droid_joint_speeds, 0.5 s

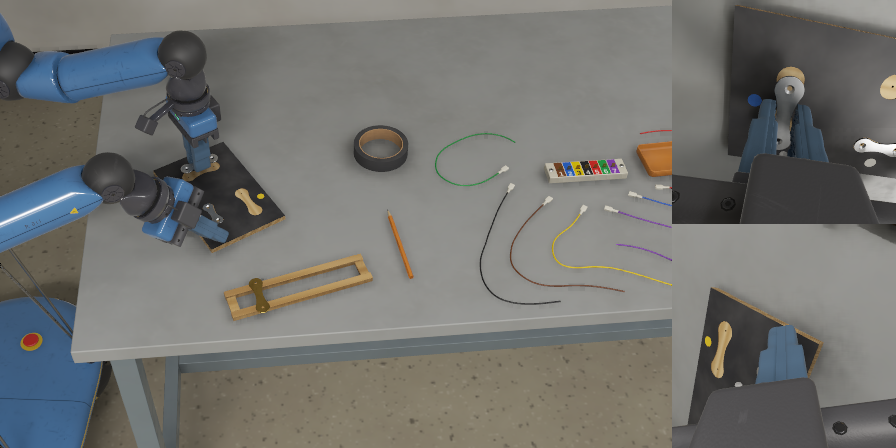R joints -23 5 98 -3 -62 54, 568 -14 28, 61 22 -76, -33 -80 -50, 0. L joints -9 15 96 0 -111 44, 516 149 38, 0 0 -100, 58 -82 0, 15. Torso joints 660. Camera 796 -990 1126, -2 68 -74, 100 4 0

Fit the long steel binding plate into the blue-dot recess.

[0.00, 0.00, 0.00, 0.00, 0.00, 0.00, 1.00, 0.00, 0.00, -0.04, 0.01, 0.04, 0.00, 0.89, 0.000]
